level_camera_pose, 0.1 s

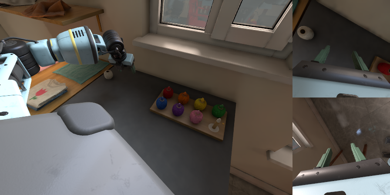R 393 608 -224, 34 87 34, -64 48 -60, 60. L -105 402 598, 13 90 41, 97 -1 -26, 70. Base. Head 46 46. Camera 1263, 0 72 70, 100 0 0
R598652194534587534436548440060 L474600399513590541597499474070 B500500500 E500500

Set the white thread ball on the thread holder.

L466601403510590542598499480070
